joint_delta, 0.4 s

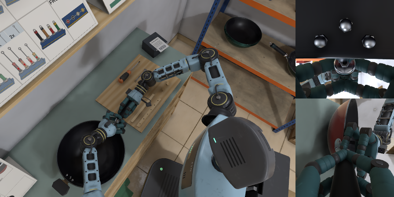R joints 55 73 -82 105 -17 38 76, 462 -149 118, 25 92 -29, 8 28 96, 0, tips 20 -2 128, 19 5 129, -19 2 127, -19 -3 128. L joints 74 17 -96 70 -27 47 -1, 466 -132 114, -24 -89 -38, 97 -26 0, 19, tips 19 18 107, 19 -18 107, -19 -4 107, -19 4 106. Torso joints 725. Base. Camera 275 225 1090, 9 -46 -88, -93 -36 9

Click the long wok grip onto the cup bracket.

R497512503502506512493500t498521486i500465471m500470474r500533473 L500494500499500497502485t500483487i500525474m500521477r500480478 B500500500
